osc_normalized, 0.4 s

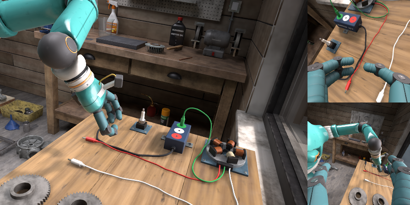R 463 -140 259, -18 98 -8, 94 20 26, 126, tips 0 -75 146, 12 74 147, -12 74 147. L 597 166 93, 40 43 -81, 40 -88 -27, 18, tips 0 18 130, 12 -17 130, -12 -16 130. Base. Camera 811 -322 398, -23 89 -40, 94 30 14

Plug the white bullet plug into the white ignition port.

[0.000, 0.000, 0.000, 0.000, 0.000, 0.000, -1.00, 0.000, 0.000, 0.000, 0.000, 0.000, 0.000, 0.000, 0.000, 0.000, -0.207, -0.243, -0.048, -0.248, 0.292, -0.188, 0.71, 0.000, 0.000, 0.000, 0.000, 0.000, 0.000, 0.000, 0.000, 0.000, 0.000, 0.000, 0.000]
